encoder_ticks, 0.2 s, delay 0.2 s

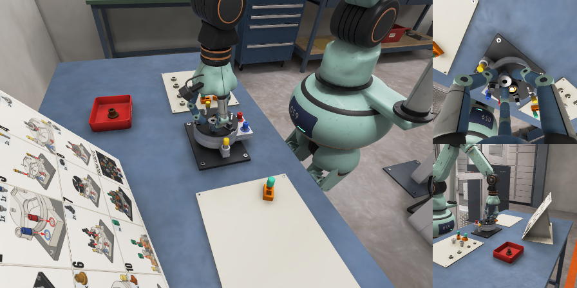R joints -14 21 114 -2 39 99, 423 104 108, 0 0 -100, 12 -99 0, 30, tips 0 -23 146, 20 12 146, -19 11 146. Torso joints 298. Base. Camera 565 538 453, -25 -69 -68, -95 30 4
1893,2287,3340,2020,2497,3172,30,0,-23,146,20,12,146,-19,11,146,298,0,0,2048

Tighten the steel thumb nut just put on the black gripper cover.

1893,2284,3340,2020,2497,2545,31,0,-24,146,20,12,146,-20,12,146,298,0,0,2048
